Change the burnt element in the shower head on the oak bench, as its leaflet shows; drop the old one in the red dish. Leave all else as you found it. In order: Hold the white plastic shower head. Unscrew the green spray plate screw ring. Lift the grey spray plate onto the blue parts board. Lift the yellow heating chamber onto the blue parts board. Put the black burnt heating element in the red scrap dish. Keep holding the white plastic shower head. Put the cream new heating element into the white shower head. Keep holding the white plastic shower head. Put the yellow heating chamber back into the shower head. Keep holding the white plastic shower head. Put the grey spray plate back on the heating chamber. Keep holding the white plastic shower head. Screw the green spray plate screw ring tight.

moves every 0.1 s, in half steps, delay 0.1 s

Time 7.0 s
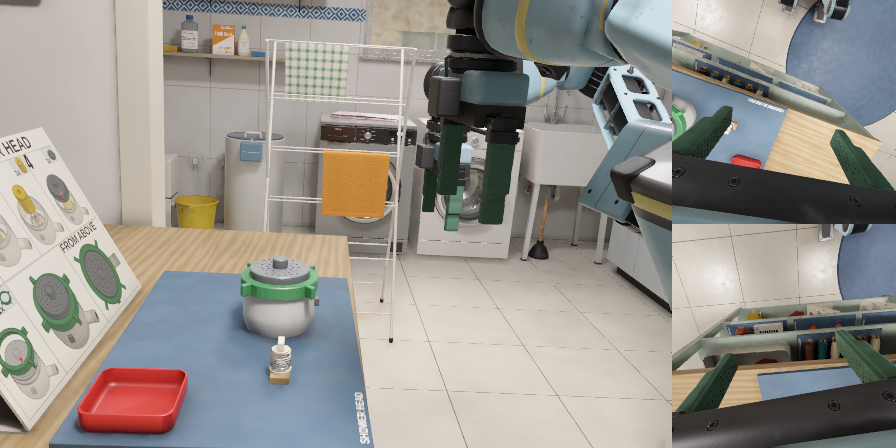C515 R546565505499600500516500401110e618500532 L534537403500600500517500402110e564501335

hold
B500499499
B502495495
B504489490
B505484485
B507479481
B508475477
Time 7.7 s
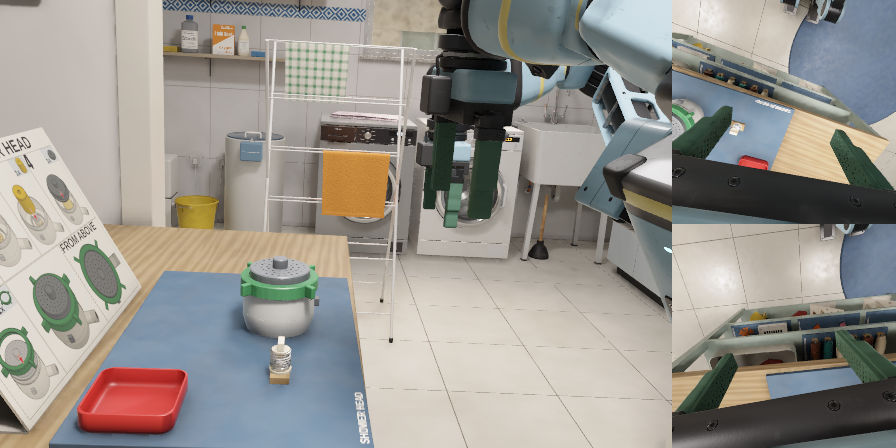C515 R547565509499600501514501401110e619500536 L533537408500600501515501401110e561501341

B509471474
B510468471
B511465468
B511464467
B511463466
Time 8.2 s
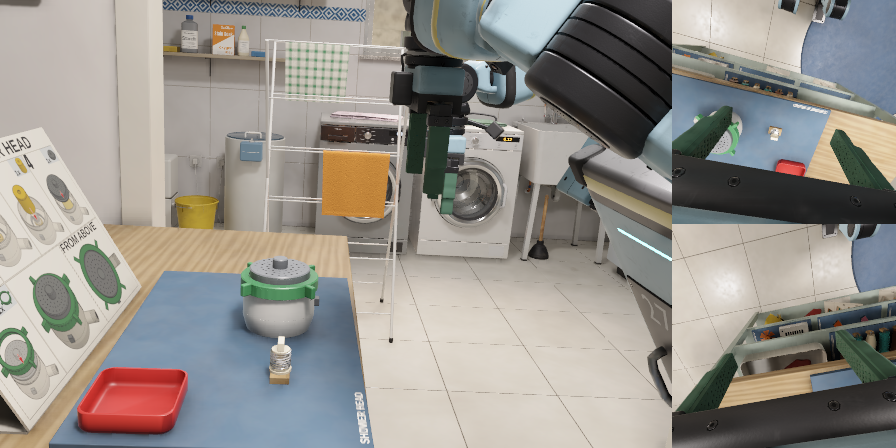C515 R551565535499600501503501400110e626500553 L526537436500600500505500400110e548501364

B512462466
B512463466
B511465468
B510467470
B509470472
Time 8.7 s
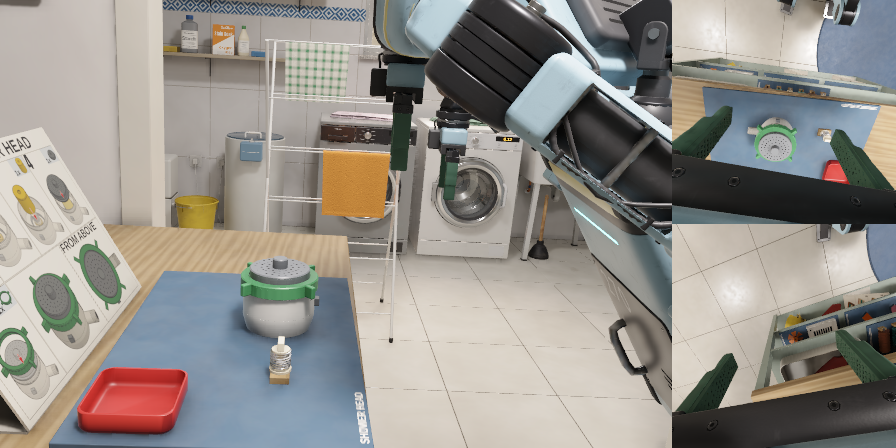C515 R560565565500600500491500400110e636500573 L523537469500600500492500400110e535501396

B508474475
B507478480
B506483484
B504488489
B502493493
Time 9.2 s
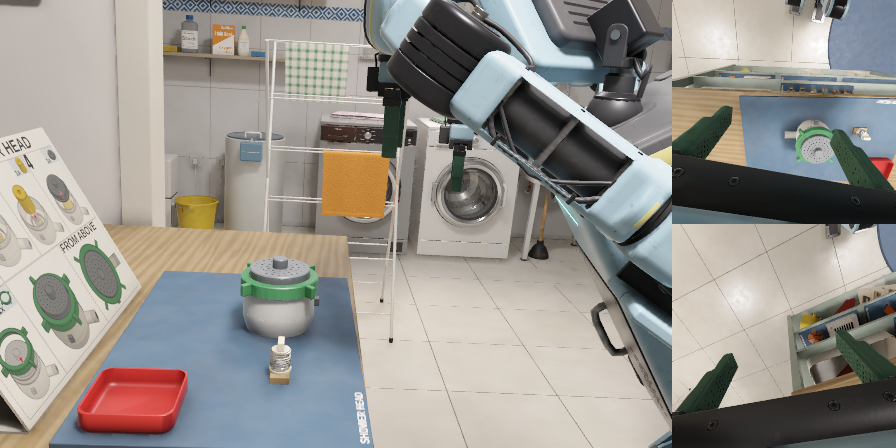C515 R567565583500600500483500402110e644500585 L523537491500600500484500401110e529501417

hold
hold
hold
hold
hold
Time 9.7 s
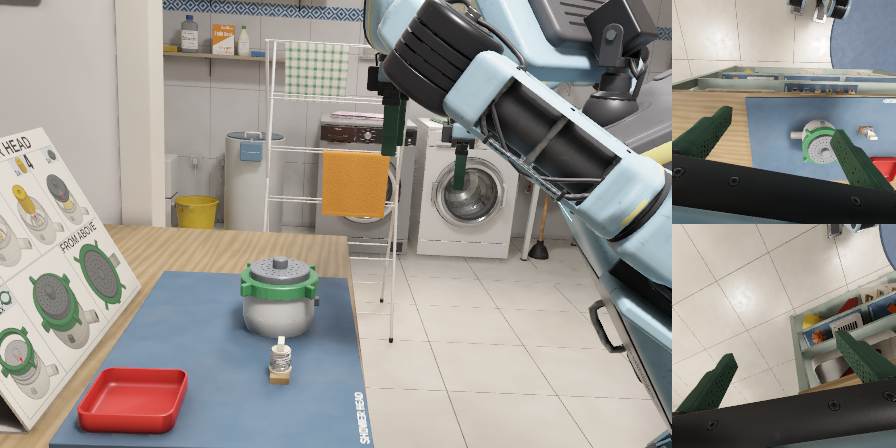C515 R569565586500600501481501402110e646500587 L523537494500600500482500402110e528501420

hold
hold
hold
E513501
E539504
E573507
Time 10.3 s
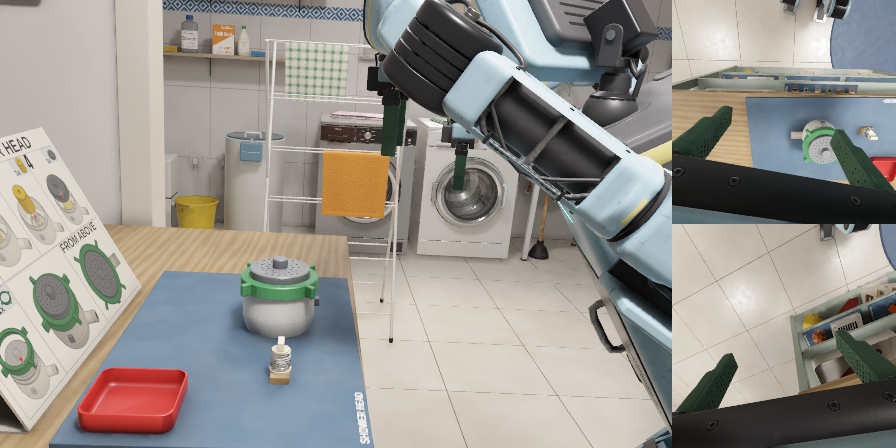C515 R569565586500600501481501402110e646500587 L523537495500600500482500402110e528501420

E605511
E628513
E639514
E634513
E614511
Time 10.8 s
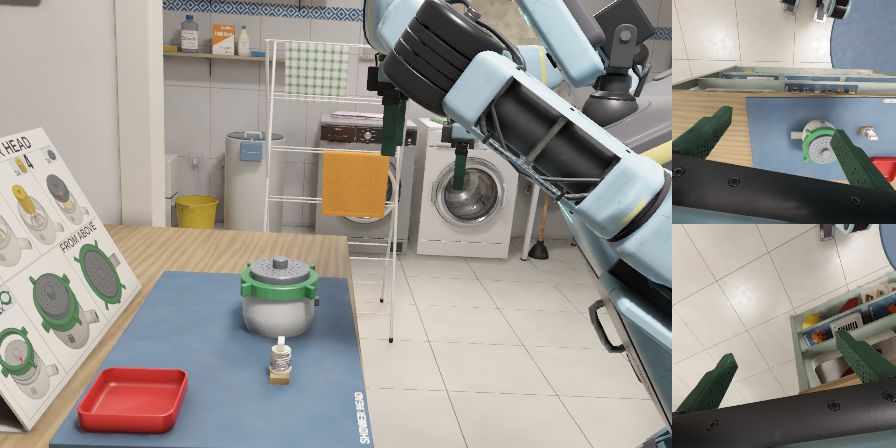C515 R569565586500600501481501402110e646500587 L523537495500600500482500402110e528501420

E582508
hold
hold
hold
hold
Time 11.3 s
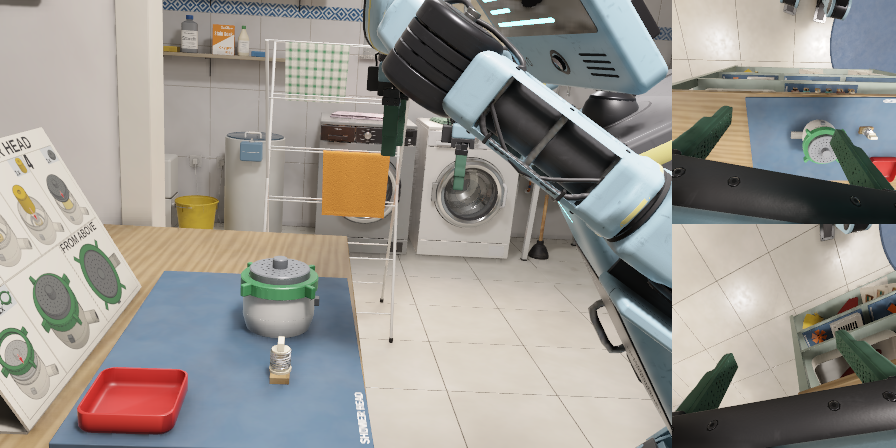C515 R569565586500600501481501402110e646500587 L523537495500600500482500402110e528501420

hold
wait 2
R480504478493508493460 L489510491500482500460
R459508453485518488460 L480520482500464500460
R443512435482524484460e413512534 L471526476500454500460
R440510431480526484463e407528537 L471526476500450500460
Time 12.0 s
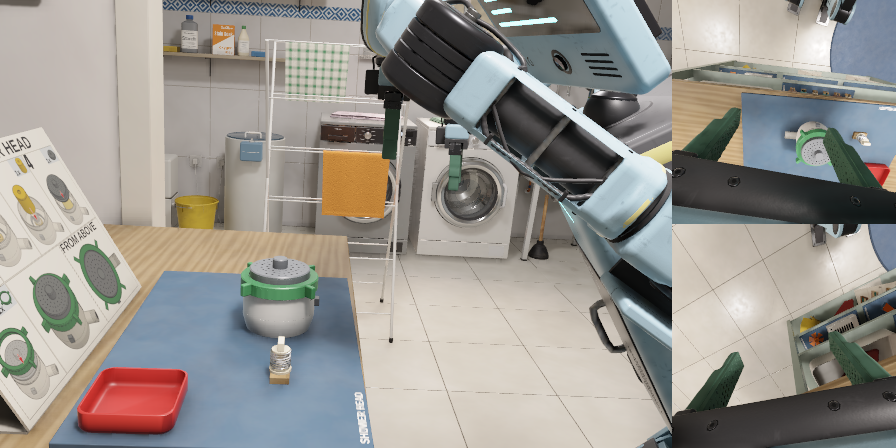C515 R565566581504600495475496403089e639499589 L521539493500600500495500400086e527501418

R440512429478528481500e403514521 L471528474500448500460
R436512424476528481500 L473528473500446500460
R429512419476530481500 L469528472500444500460
R425510417476532481500 L467530470500442500472
R425510417476532481500e398510490 L467532472500442500500e495502471
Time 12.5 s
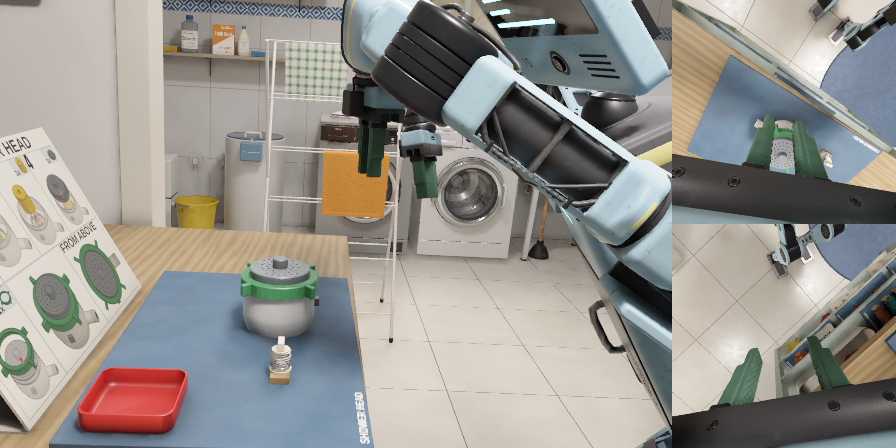C515 R548569561517595473450485415052e612499591 L513546486500600500543500410014e525503411

R423510417474530481500e405538501 L467532472500442500500e495498471
R423510417474532481500e411550502 L469530474500442500500
R423510417474532479500e416556498 L469530472500442500500
R423508417474532479500e420560495 L467530470500442500500
R421508418476532481500e426562491 L467530470500442502500
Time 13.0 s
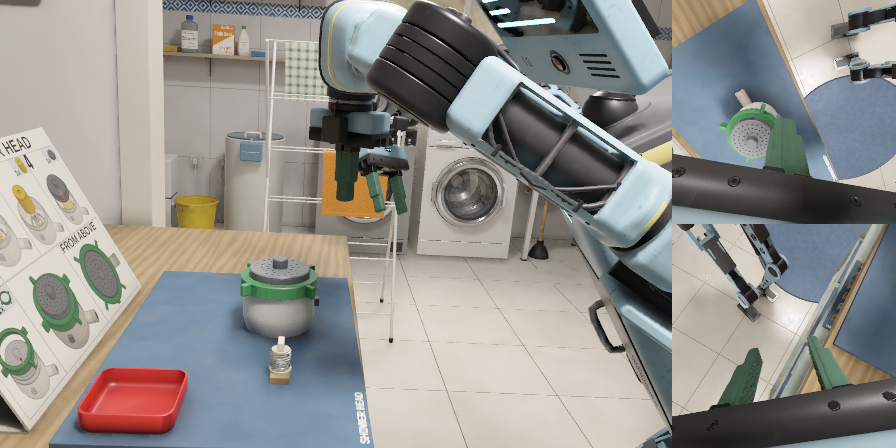C515 R528572539524582448425481437052e586507589 L505555478501600500584499445000e523503404

R419508418476532481500e431570490 L467532472500442502500
R421508418474532481500e433568484 L469530472500444500500
R419508418474532481500e438568479 L473528475500450500500
R419508418476532481500e439578475 L476522479500460500500
R419508418476532481500e443578471 L485514488500474500500
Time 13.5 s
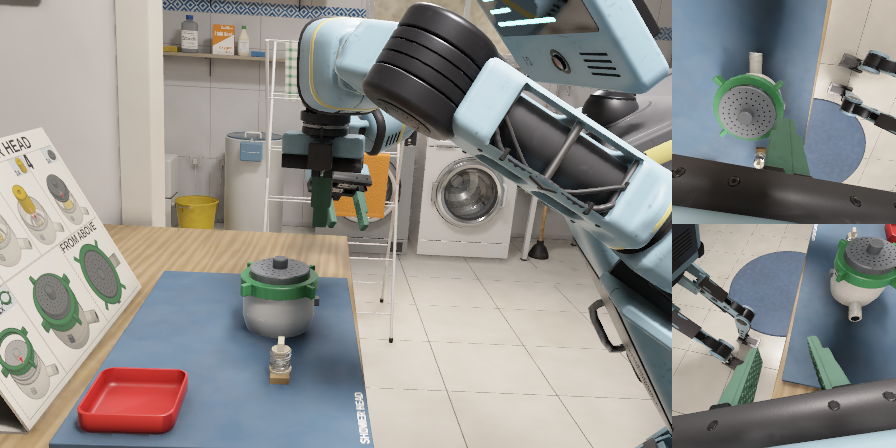C515 R507574516519563425407487465052e567525585 L497563470500600500600500494000e522504398

R419508420476532481500e452576466
R428508429478528483500e458566465 L500500500500498500500
R442504445481522488500e471546470 L500498500
R464504466489514493500e480530480
R484500484
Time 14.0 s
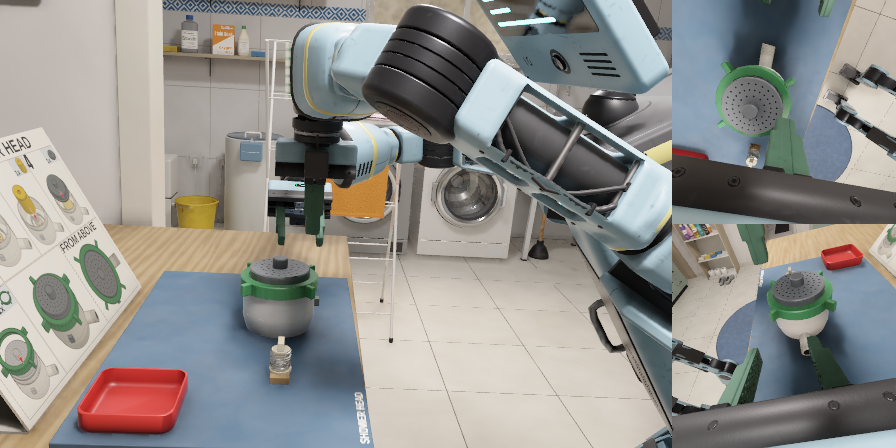C515 R488576497508544410400499491052e555543576 L495565469500600500600500506000e522505397

R496500496500502500500
hold
hold
R497514494500502500500 L505512507
R495528491e498528496 L516530516
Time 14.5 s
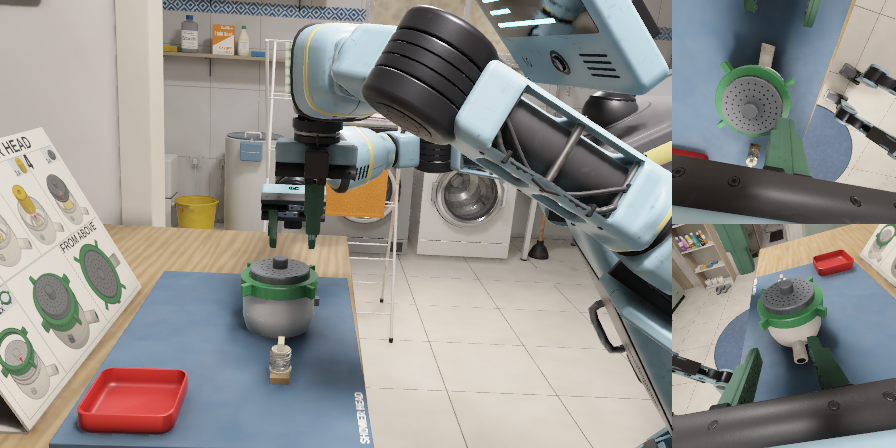C515 R486576495506542410400500494052e554544575 L495565469500600500600500506000e522505397

R497524494500502500500e498528498 L518532518500502500500
hold
hold
hold
L500500500
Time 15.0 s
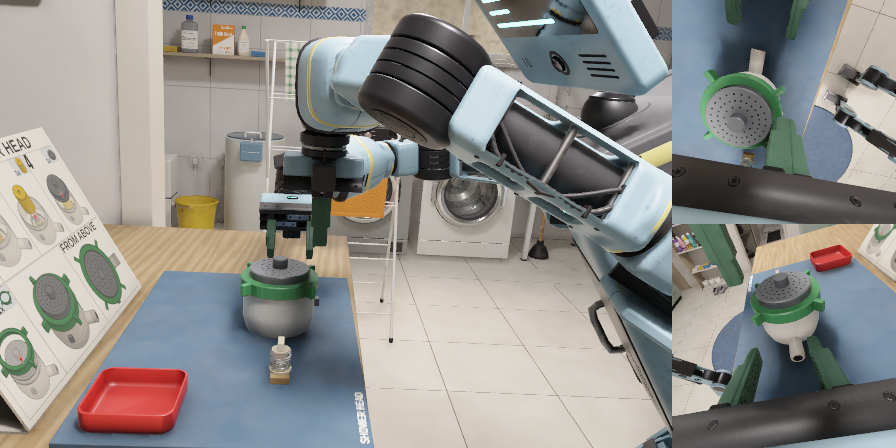C515 R486580494504542409400500495052e554548575 L498569472500600500600500505000e521506399

R504502504 L504502504 B501500501
R509500511500502500500 L509502511500502500500 B503501505
R516500520500504500500 L514500518500504500500 B505502509
R523500527500506500500 L517500522500506500500 B507502514
R528500532500506500500 L522500529500506500500 B509502517
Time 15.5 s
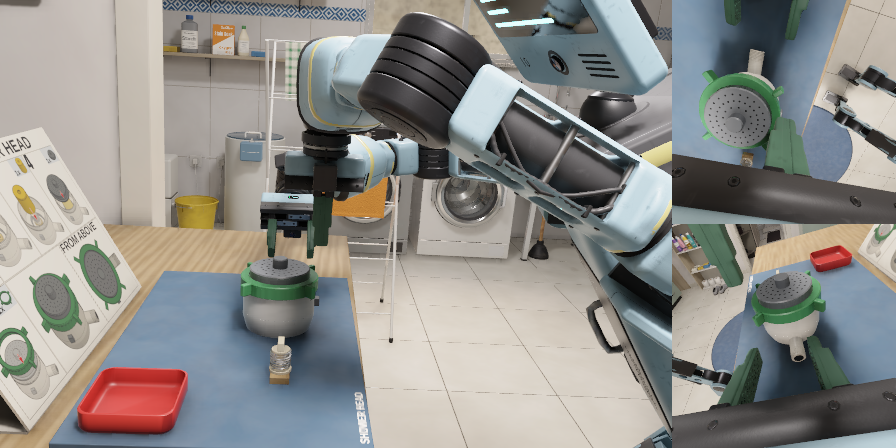C515 R486580494504542409400500495052e553548576 L498570472500600500600500505000e521506399

R533500537500508500500 L527500536500508500500 B511503519
R534500540500508500500 L529500537500508500500 B511503520
R534500538500506500500 L527502533500508500500 B511503520
R532500534500506500500 L525500531500508500500 B510503519
R527500530500506500500 L523500529500506500500 B509503516
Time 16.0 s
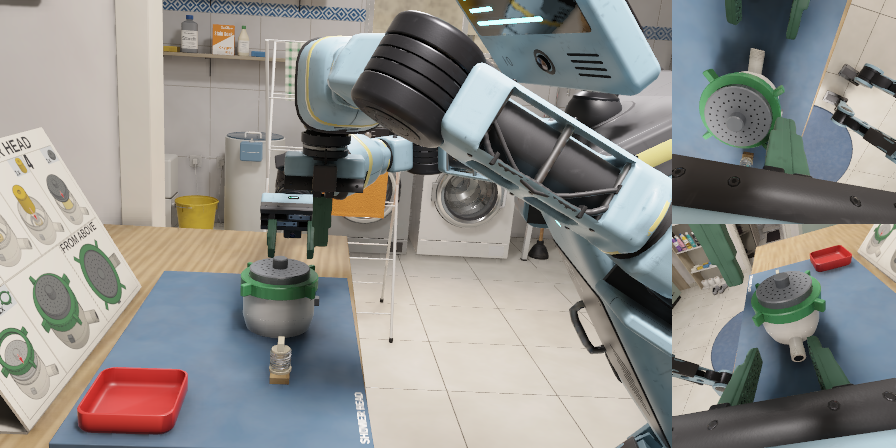C515 R486580494504542409400500495052e550547582 L498570472500600500600500505000e520506398

R520500523500504500500 L518500522500504500500 B507502512
R515500516500502500500 L511500513 B504501508
L507500506500502500500
hold
hold
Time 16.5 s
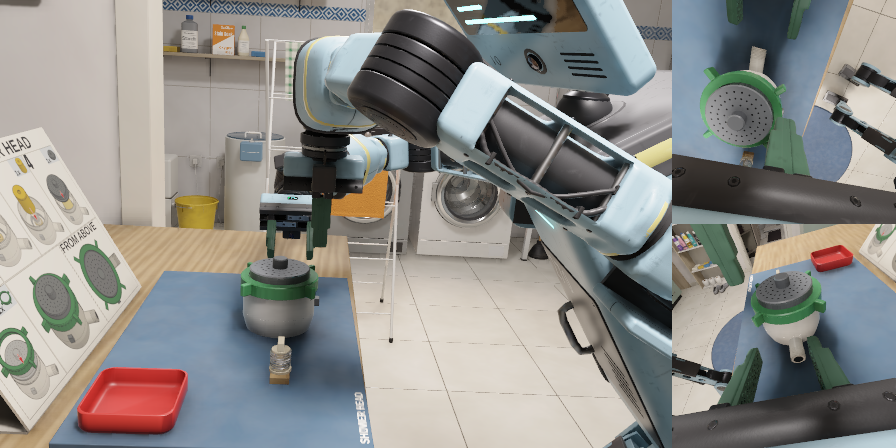C515 R486581493505542409400500495052e548546584 L498570471500600500600500505000e519506398

L498500500
hold
hold
hold
R496518491 L508520510
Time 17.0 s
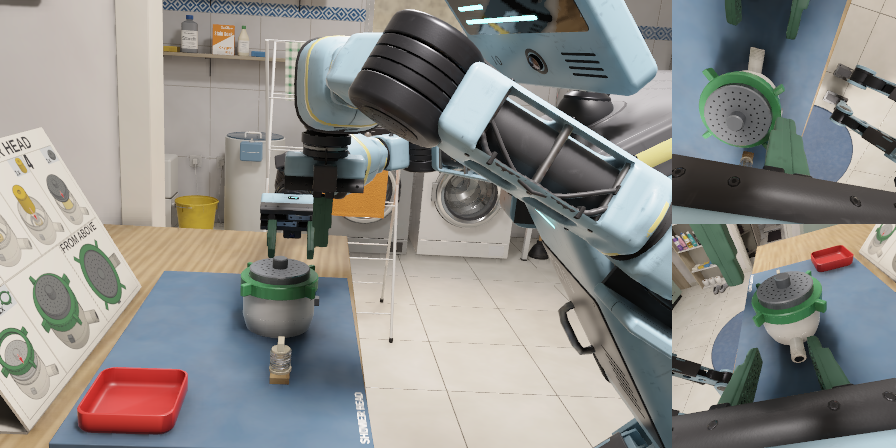C515 R486580494505542409400500495052e548546584 L498570471500600500600500505000e519506398

R491540479 L512538517
R487554470 L511546515
R485554468500502500484 L504542507
R490546467 L501538502
R497532468 L500536500
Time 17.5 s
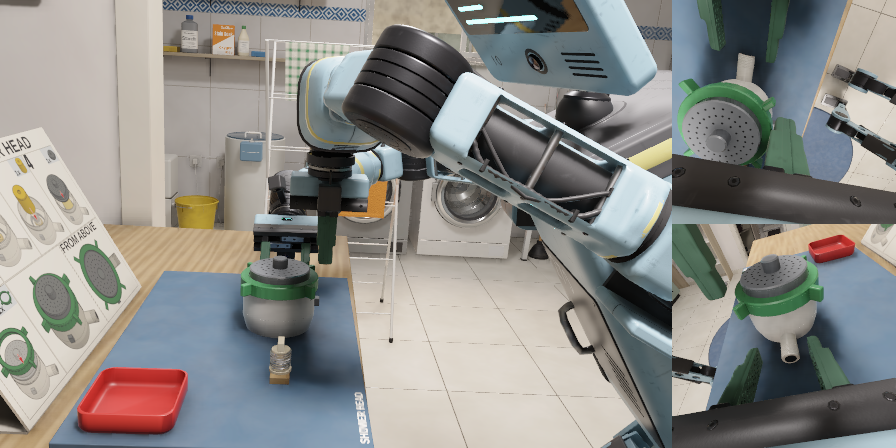C515 R484589489505542409400500495052e544551580 L500577474500600500600500505000e518509401

R499522471 L500522500
R500518473
R500510484
R501504494
hold
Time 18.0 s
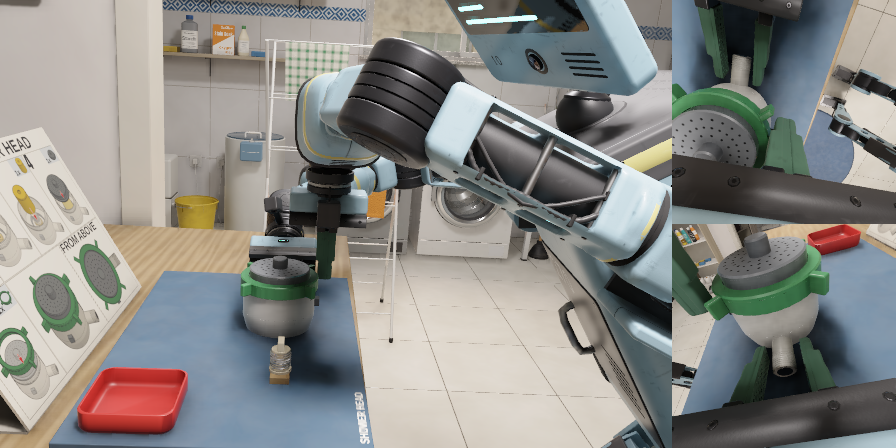C515 R483596481504542409400500495036e540554576 L500583474500600500600500505000e517512401

L500500500
R500498502500500500464
hold
hold
hold
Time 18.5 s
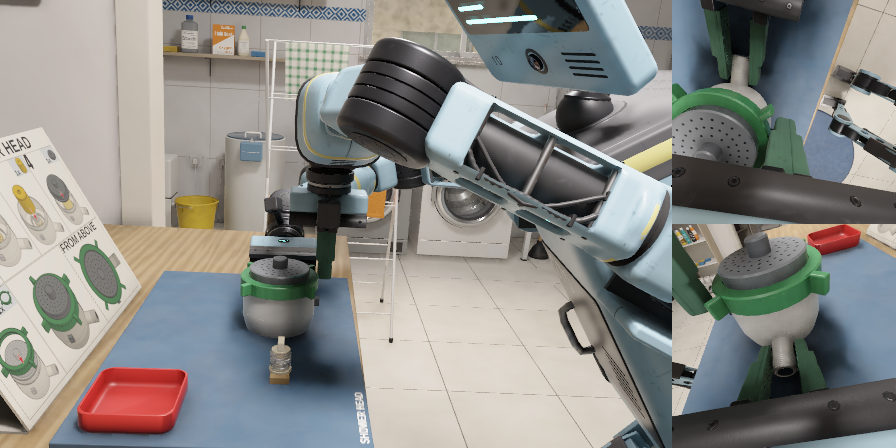C515 R483596481504542409400500495026e540554577 L500583474500600500600500505000e517512401

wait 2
L498500510
L493500521
R500500500 L488500526
L483500527
L470500530
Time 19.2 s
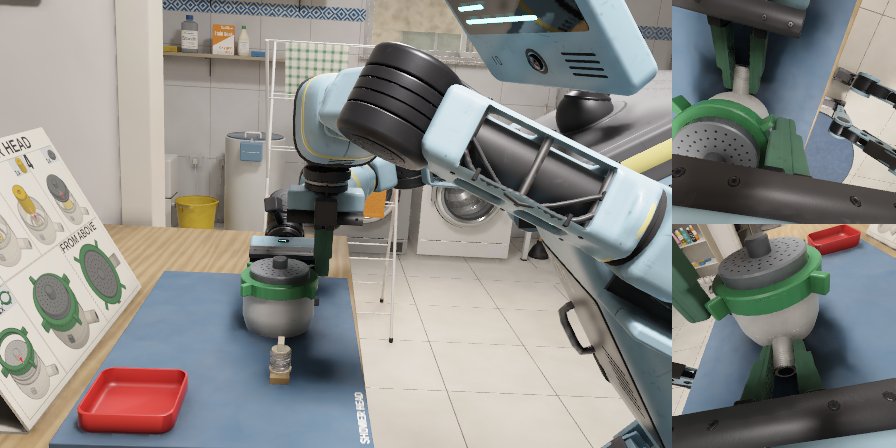C515 R483596481504542409400500495021e540554577 L498583478500600500600500505000e517513404

L455500534
L431500530
L411498517502502500500
L401498494
L404498472
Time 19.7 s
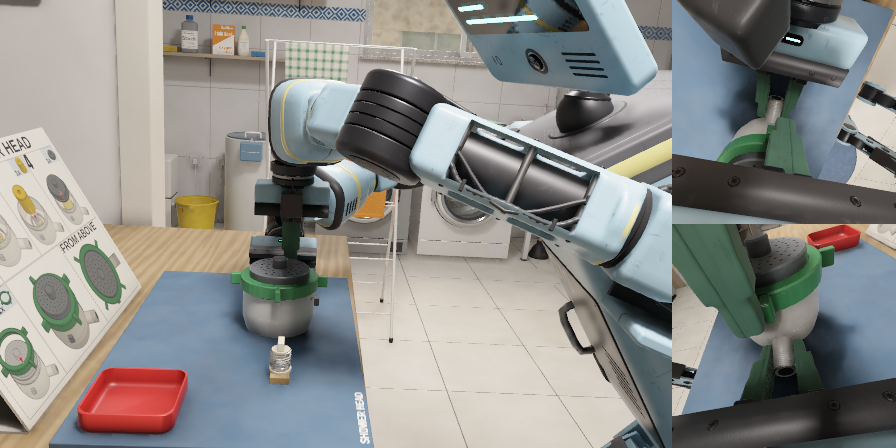C515 R483596481504542409400500495021e540554577 L484583484501600500600499504000e516520415

L419500445
L439500421e489496454
L466498403
L492498399
L520498402
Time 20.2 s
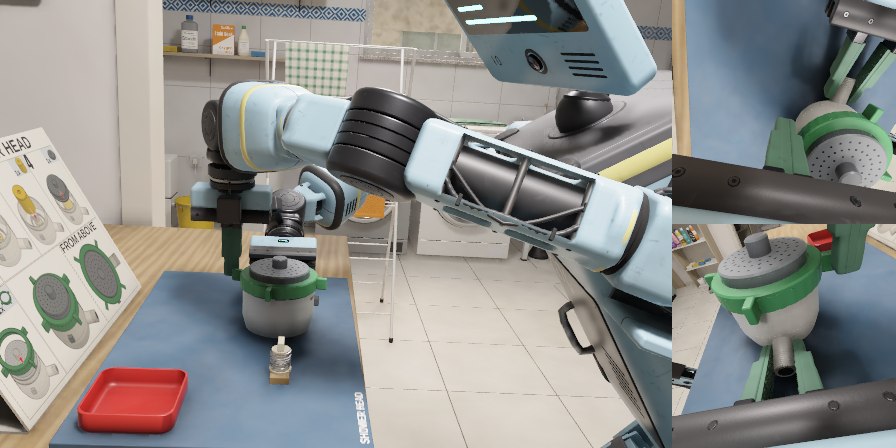C515 R483596481504542409400500495021e540554577 L465583468500600500600500504000e514522408

L543498410
L571498429
L589500454
L601500481
L602500504e518468478
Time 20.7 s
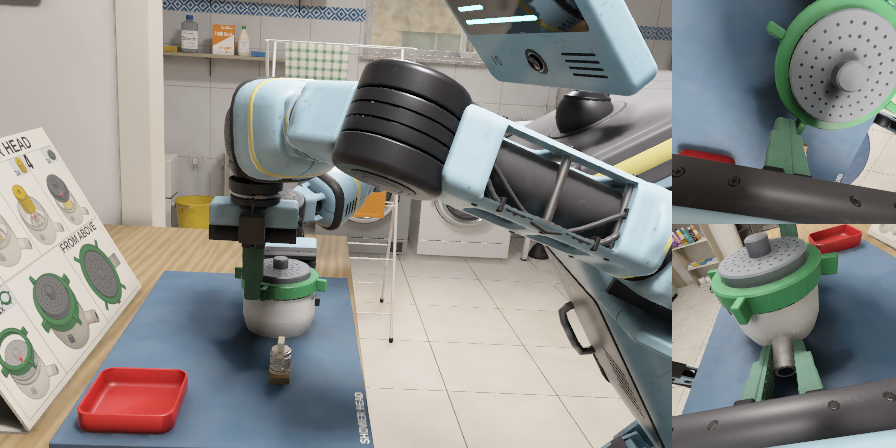C515 R483596481505542409400500495021e540554576 L479582448499600501600501504000e516515381

L595500531
L583500557
L557498580
L531498594
L506500602
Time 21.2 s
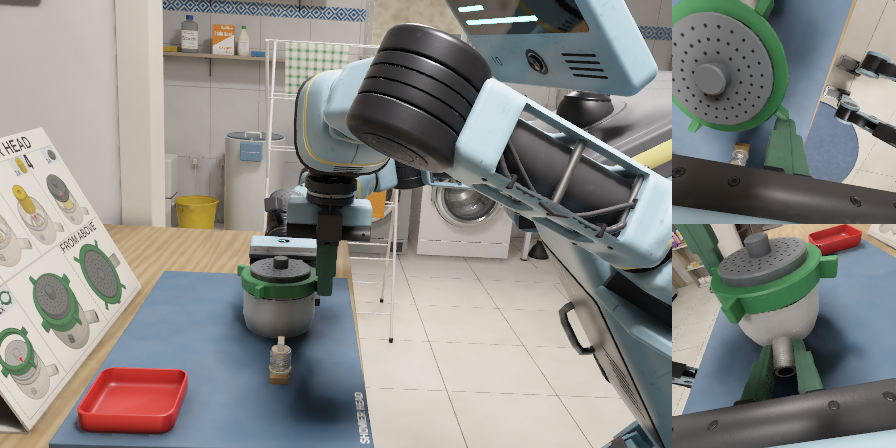C515 R483596481504542409400500495021e540554577 L501582458500600500600500504000e518509385

L486500601
L458500589500500500500
L431500572e502528585
L411500546
L401498519
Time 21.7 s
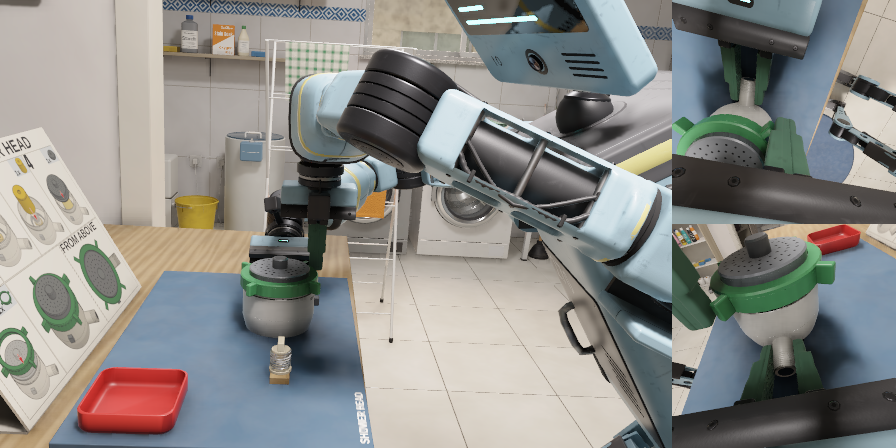C515 R483596481504542409400500495021e540554577 L496582481500600499600500504000e517515410

L397498491
L402498470
L417500443
L437500421
L466498405
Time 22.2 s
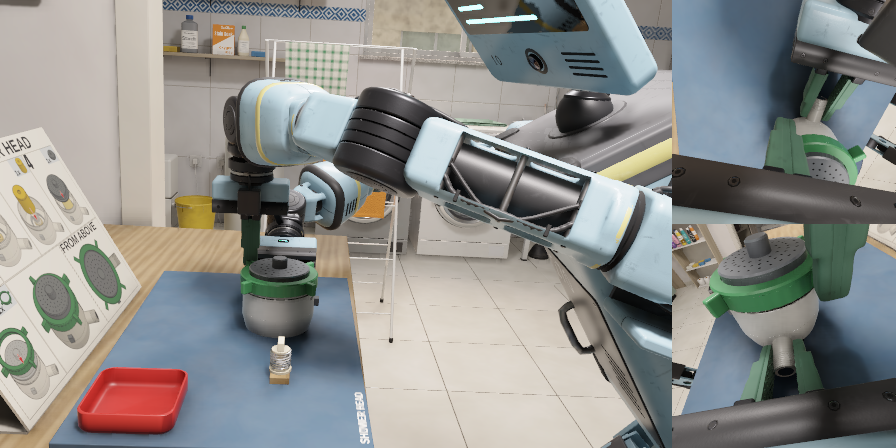C515 R483596481504542409400500496021e540553577 L469582478501600500600499504000e515524417

L492498399
L520498400e499466386
L545498408
L570498431
L589500454
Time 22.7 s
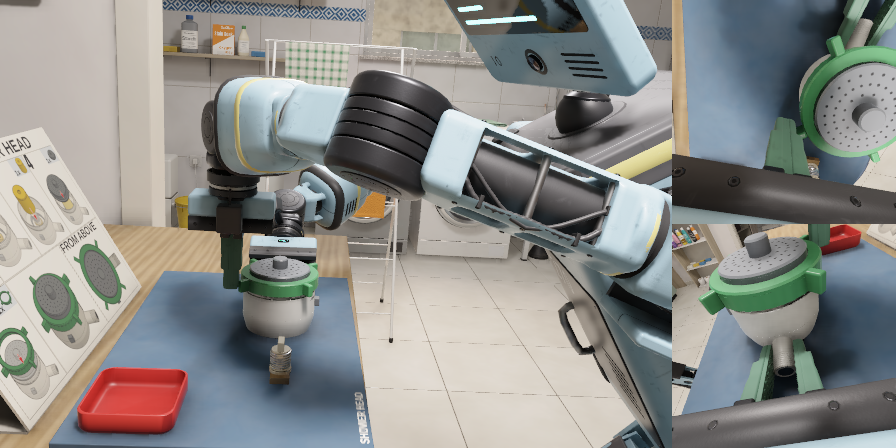C515 R483596481504542409400500495021e540554577 L470582453499600500600501504000e514518390

L599500481
L602500504e516472475
L595500531e510472509
L583500555
L557500580
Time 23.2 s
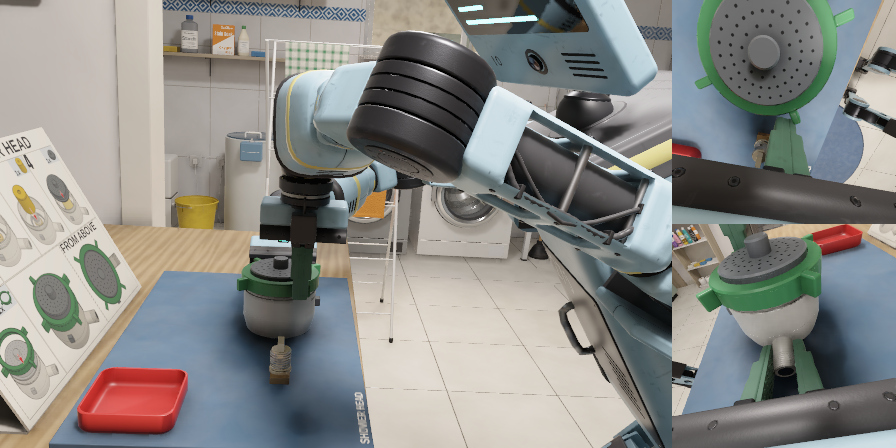C515 R483596481505542409400500495021e540554576 L495582450499600500600501504000e518510379

L531500594
L506500602
L486500600e499512597
L458498589
L431498574
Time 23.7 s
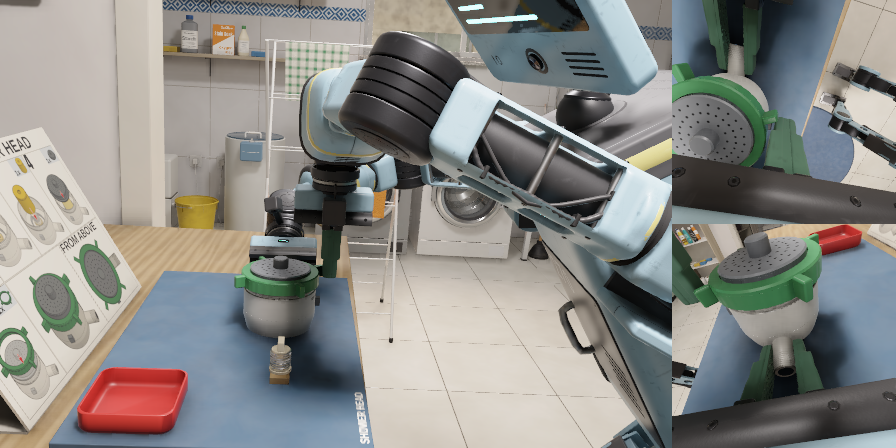C515 R483596481505542409400500495021e540554576 L501581474500600500600500504000e517511401

L411498546
L403500519
L399500492
L402498470
L417498443
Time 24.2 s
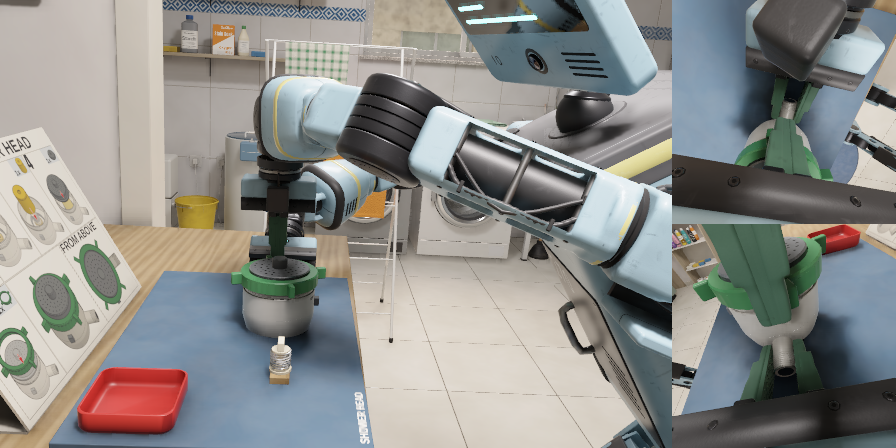C515 R483596481504542409400500496021e540554577 L479581484501600500600499504000e516521417

L437498421
L466500405
L492498399e490474399
L520498402e499468386
L543498408e507468386
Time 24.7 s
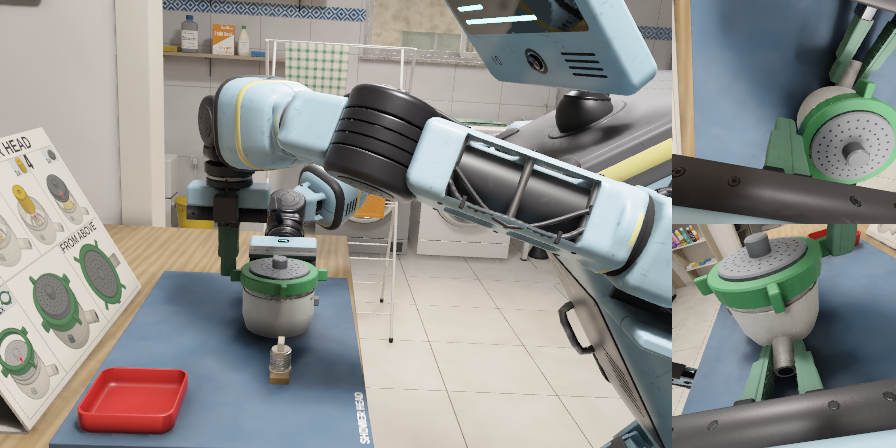C515 R483596481504542409400500495021e540554577 L466581463500600500600500504000e513521403

L569500428e514470399
L589500454e520470418
L601500481e520472445
L602500504e517472473
L595500531
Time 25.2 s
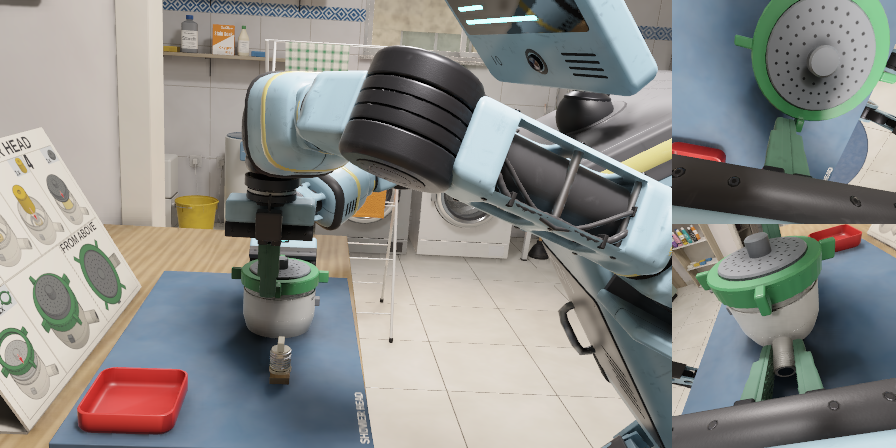C515 R483596481505542409400500495021e540554576 L484581447499600500600501504000e517513379

L583500555
L559500580
L533498594
L502500599e495504596
L483500595
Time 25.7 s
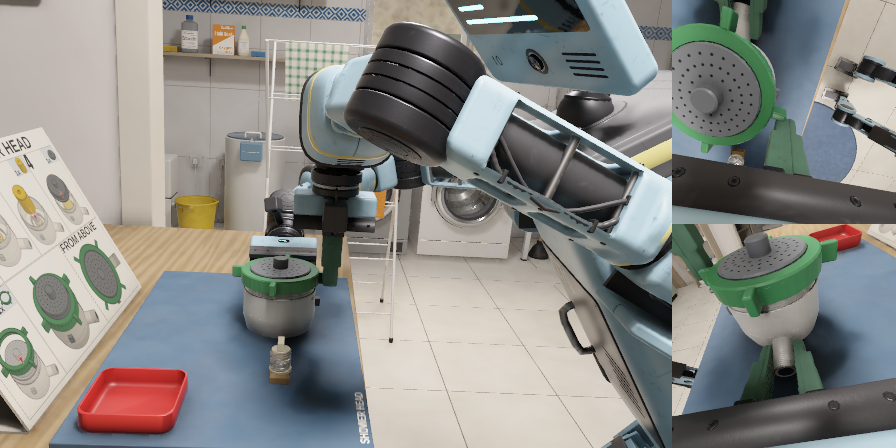C515 R483596481505542409400500495021e540554576 L502581461500600500600500504000e518509390

L474500572
L471500544
L477500519
hold
hold
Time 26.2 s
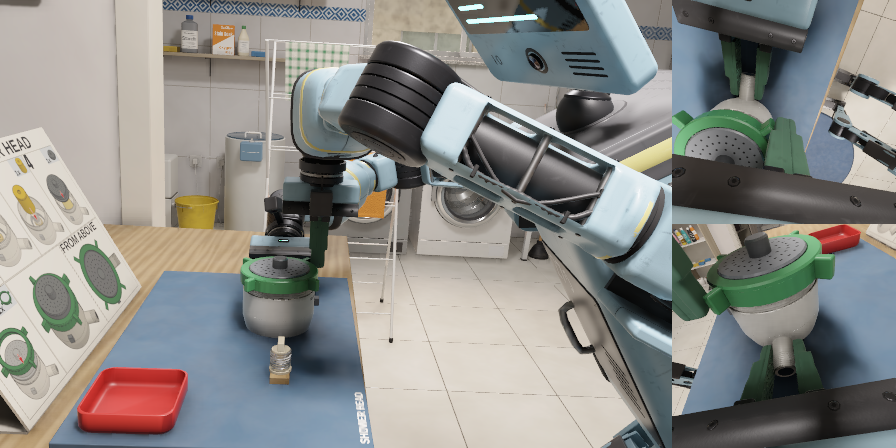C515 R483596481504542409400500495021e540553577 L497581480500600500600500504000e517513407

hold
L498472500
L493446494500500500538
L474448471
L453470447
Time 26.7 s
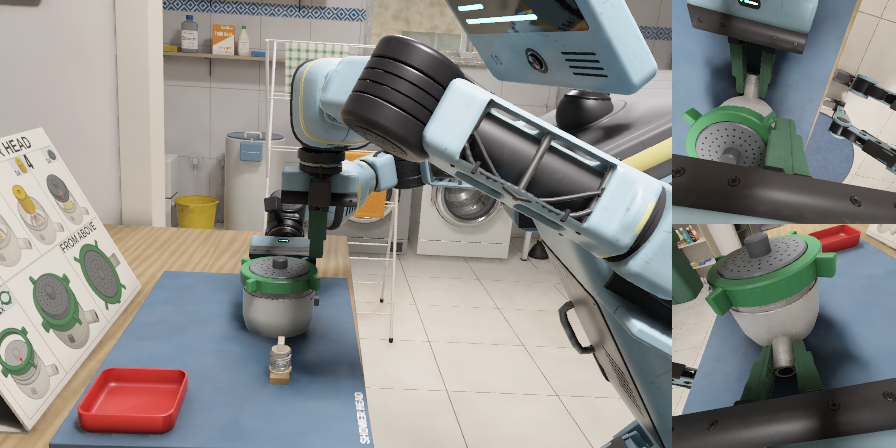C515 R483596481504542409400500495021e540553577 L496577480500600500600500504000e518510406

L443490439
L447506446
L469524468
L487532486
L499524498
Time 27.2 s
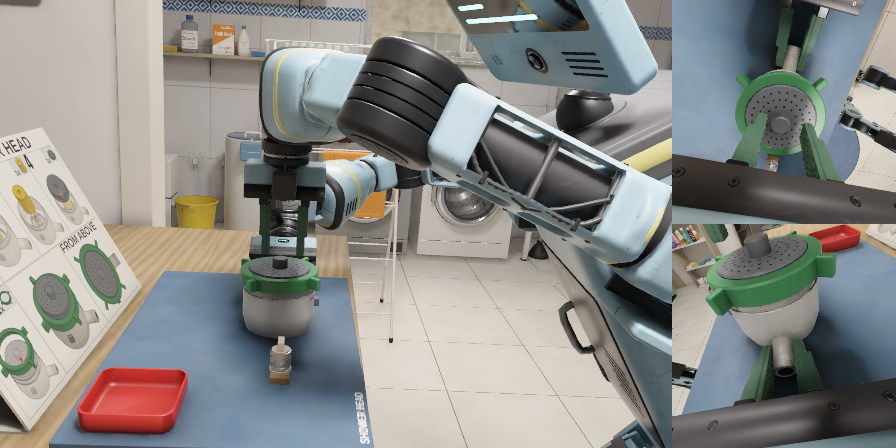C515 R483596481504542409400500495021e540553577 L484573466500600500600500504038e516512397

hold
L500500500
L500500500500500500462
L500500500
hold
